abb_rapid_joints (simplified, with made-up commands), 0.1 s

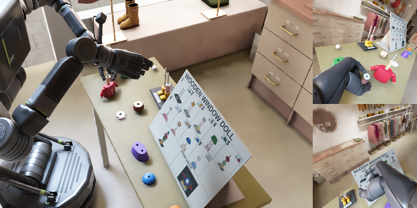R joints 85 50 -59 111 -121 65 -81, 570 -130 376, 28 71 -65, 93 -37 0, 24, tips 15 20 124, 15 74 125, 6 43 74, -10 40 66, -21 39 60. L joints 14 73 -52 118 9 -7 109, 379 201 33, 7 -76 -64, -100 -9 0, 16, tips 15 -25 124, 15 -69 125, 6 -43 74, -10 -40 66, -21 -39 59. Torso joints 245. Base. Camera 647 -947 982, -2 72 -70, 100 4 1
T_ROB_R: MoveAbsJ [85.1,50.2,-58.7,110.5,-121.0,65.3,-81.3], v10, fine, tool0;
T_ROB_R: g_MoveTo 24.4;
T_ROB_R: Set_thumb [15.1,19.5,124.2];
T_ROB_R: Set_index [15.1,74.4,125.4];
T_ROB_R: Set_middle [6.4,43.5,73.8];
T_ROB_R: Set_ring [-9.6,40.2,65.8];
T_ROB_R: Set_little [-21.0,39.5,59.8];
T_ROB_L: MoveAbsJ [14.3,73.5,-51.9,118.4,9.0,-7.3,109.1], v10, fine, tool0;
T_ROB_L: g_MoveTo 16.5;
T_ROB_L: Set_thumb [14.9,-24.8,124.2];
T_ROB_L: Set_index [15.4,-69.4,125.1];
T_ROB_L: Set_middle [6.0,-43.2,74.3];
T_ROB_L: Set_ring [-9.9,-40.0,66.5];
T_ROB_L: Set_little [-21.4,-38.6,59.2];
Set_torso [245.3];
Set_base [0.0,0.0,0.0];

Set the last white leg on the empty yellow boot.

T_ROB_R: g_MoveTo 24.5;
T_ROB_R: Set_thumb [15.2,19.5,124.2];
T_ROB_R: Set_index [15.1,74.3,125.3];
T_ROB_R: Set_middle [6.4,43.6,73.9];
T_ROB_R: Set_little [-20.8,39.5,59.9];
T_ROB_L: g_MoveTo 10.2;
T_ROB_L: Set_thumb [14.9,-29.8,124.2];
T_ROB_L: Set_index [15.4,-65.4,125.1];
T_ROB_L: Set_middle [6.0,-43.3,74.6];
T_ROB_L: Set_ring [-10.0,-40.5,66.3];
T_ROB_L: Set_little [-21.2,-38.4,59.1];
Set_base [0.0,-0.2,0.0];
